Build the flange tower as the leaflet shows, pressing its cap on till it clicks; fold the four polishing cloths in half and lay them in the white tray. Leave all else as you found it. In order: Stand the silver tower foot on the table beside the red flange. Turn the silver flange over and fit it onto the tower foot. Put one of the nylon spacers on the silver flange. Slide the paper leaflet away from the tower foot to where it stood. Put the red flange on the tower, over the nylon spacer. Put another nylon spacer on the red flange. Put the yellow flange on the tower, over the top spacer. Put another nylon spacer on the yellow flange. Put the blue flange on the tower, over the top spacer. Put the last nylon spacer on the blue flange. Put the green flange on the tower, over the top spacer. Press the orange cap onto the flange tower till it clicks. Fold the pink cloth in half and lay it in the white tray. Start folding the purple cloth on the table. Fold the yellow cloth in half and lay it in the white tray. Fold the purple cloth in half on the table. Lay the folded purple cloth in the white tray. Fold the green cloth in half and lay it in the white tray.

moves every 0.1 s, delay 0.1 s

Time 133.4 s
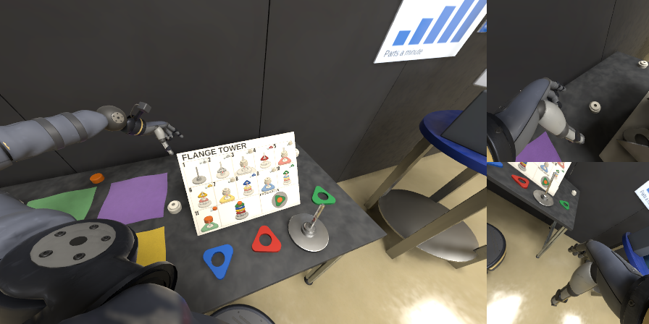C542 R634596215500600500486500599096t515488623i521606624m504606625r487607622l472604602e588534135 L432595386550586498495500400071t515512623i515395624m506456574r490460566l479461560e376542290 E530542

R500500504 L490500497 B500500496
R501499504 L493499498500499500500
R500499504 L495499498
R500500503500499500500 L496500498500499500500
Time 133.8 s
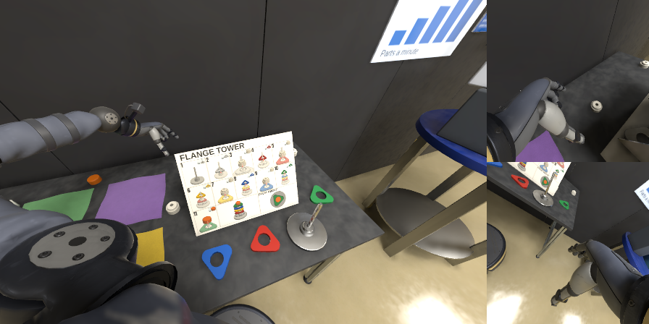C542 R634595217500600500485500599096t515488623i521606624m504606625r487607622l472604602e589535135 L429595385550586499497500400071t515512623i515395624m506456574r490460566l479461560e376541288 E530542

R500500502
R500500502 L498500499
hold
hold
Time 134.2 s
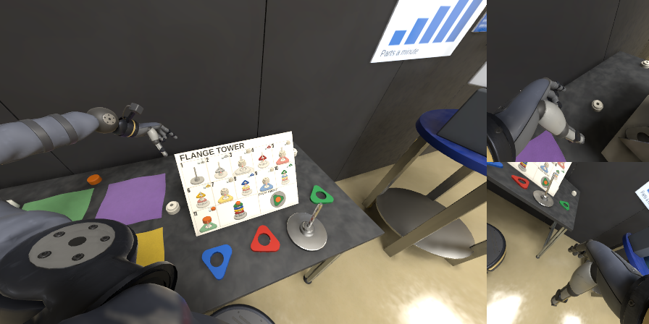C542 R634596218500600500484500599096t515488623i521606624m504606625r487607622l472604602e590535136 L427595385550586499498500400071t515512623i515395624m506456574r490460566l479461560e375540287 E530542

hold
hold
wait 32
L505504501500503500500t500497501i500504501
L512508502500507499500t500496502
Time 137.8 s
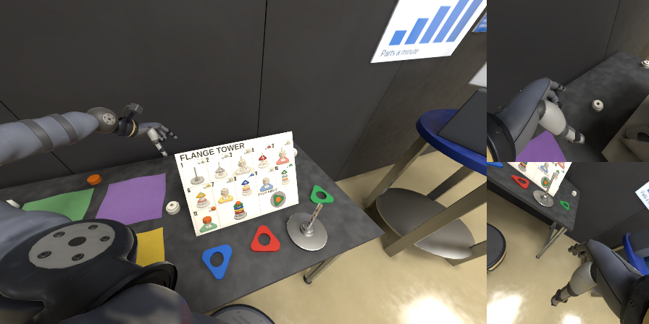C542 R634596218500600500484500599096t515488623i521606624m504606625r487607622l472604602e590535136 L428595385550586499497500400071t515512623i515395624m506456574r490460566l479461560e375540287 E530542

L518512504499511498500i500503501
L522515506499514498500t500496501i500504501
L524516506499515498500t500492502i500508502m500500499r500500499l500500499
L524516505499515498500t500497500i500505500m499500500r499500500l500501500
